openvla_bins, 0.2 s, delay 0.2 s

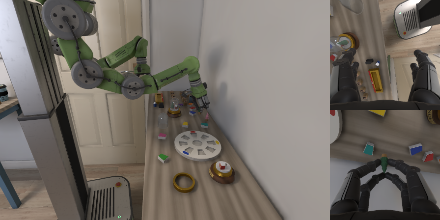R 208 -12 928, 33 79 51, -33 -41 85, 12, tips 18 -15 146, 18 13 147, -18 6 146, -18 -5 146. L -124 -127 1013, 6 94 32, -99 2 13, 126, tips 18 74 147, 18 -74 147, -18 -74 147, -18 74 147. Base. Camera 1321, 2 -90 -43

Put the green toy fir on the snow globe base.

115 139 95 129 119 125 1 128 128 128 128 128 128 128 128 128 128 128 128 128 128 128 128 128 128 255 128 128 128 128 128 128 128 128 128 128 128 128 128 128 128
